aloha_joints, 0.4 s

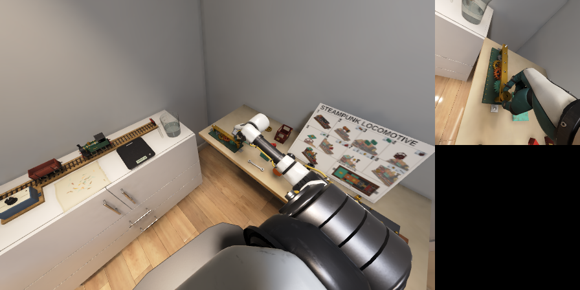R joints 3 44 98 34 -63 18, 465 -472 71, 0 0 -100, 98 -18 0, 9, tips 9 29 124, 20 62 125, 7 45 69, -10 42 62, -22 41 56. Torso joints 435. Base. Head -34 48. Camera 57 -50 677, 55 -38 -75, -57 -82 0
[0.048, 0.776, 1.712, 0.597, -1.097, 0.308, 0.10, 0.009, 0.029, 0.124, 0.020, 0.062, 0.125, 0.007, 0.045, 0.069, -0.010, 0.042, 0.062, -0.022, 0.041, 0.056, 0.435, 0.000, 0.000, 0.000, -0.601, 0.837]

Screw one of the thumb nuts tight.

[0.049, 0.775, 1.712, 0.595, -1.098, 0.309, 0.11, 0.016, 0.026, 0.123, 0.014, 0.067, 0.125, 0.007, 0.045, 0.069, -0.010, 0.042, 0.062, -0.022, 0.041, 0.056, 0.435, 0.000, 0.000, 0.000, -0.601, 0.837]
